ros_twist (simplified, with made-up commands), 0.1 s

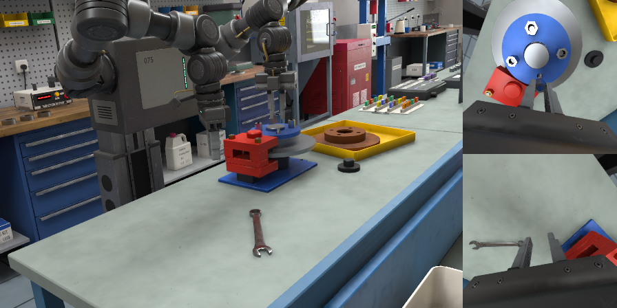R 460 -160 142, -1 0 -100, -79 61 0, 32. L 464 110 183, 0 0 -100, 92 40 0, 18. Base. Camera 1210 -950 459, -63 72 -29, 76 64 -7

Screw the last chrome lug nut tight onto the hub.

right_twist: {linear: {x: 0.000, y: 0.000, z: 0.000}, angular: {x: 0.00, y: 0.00, z: 0.00}}
right_gripper: {position: 0.032}
left_twist: {linear: {x: 0.002, y: 0.000, z: -0.055}, angular: {x: 0.00, y: 0.00, z: 0.00}}
left_gripper: {position: 0.010}
cmd_vel: {linear: {x: 0.000, y: 0.000}, angular: {z: 0.00}}
